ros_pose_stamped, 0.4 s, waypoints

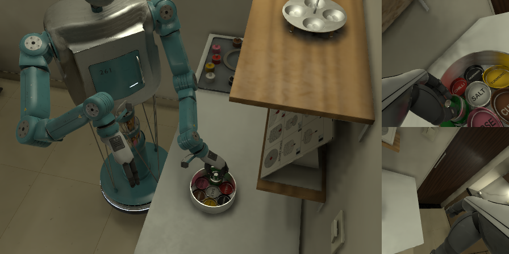R 547 -125 392, 0 0 -100, 100 0 0, 96, tips 15 -12 123, 21 106 124, 4 106 125. L 529 216 55, 4 4 -100, -65 -76 -5, 18, tips 16 -30 124, 22 -63 125, 4 -63 125. Base. Camera 1162 -214 1319, -56 28 -78, 47 88 -2
right_pose: {position: {x: 0.5474, y: -0.1252, z: 0.3917}, orientation: {x: 0.707, y: 0.707, z: 0.000, w: 0.000}}
right_gripper: {position: 0.0960}
right_thumb: {thumb_x: 0.0150, thumb_y: -0.0120, thumb_z: 0.1231}
right_index: {index_x: 0.0212, index_y: 0.1056, index_z: 0.1243}
right_middle: {middle_x: 0.0040, middle_y: 0.1063, middle_z: 0.1253}
left_pose: {position: {x: 0.5289, y: 0.2155, z: 0.0550}, orientation: {x: -0.937, y: 0.349, z: -0.010, w: 0.024}}
left_gripper: {position: 0.0178}
left_thumb: {thumb_x: 0.0160, thumb_y: -0.0302, thumb_z: 0.1242}
left_index: {index_x: 0.0219, index_y: -0.0632, index_z: 0.1254}
left_middle: {middle_x: 0.0045, middle_y: -0.0627, middle_z: 0.1250}
base: {forward: 0.0000, left: 0.0000, turn_left: 0.000}

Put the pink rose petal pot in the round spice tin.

left_pose: {position: {x: 0.5175, y: 0.2222, z: 0.0915}, orientation: {x: -0.940, y: 0.341, z: -0.010, w: 0.024}}
left_gripper: {position: 0.0183}
left_thumb: {thumb_x: 0.0149, thumb_y: -0.0301, thumb_z: 0.1243}
left_index: {index_x: 0.0209, index_y: -0.0638, index_z: 0.1254}
left_middle: {middle_x: 0.0045, middle_y: -0.0639, middle_z: 0.1250}
base: {forward: -0.0001, left: 0.0000, turn_left: 0.000}
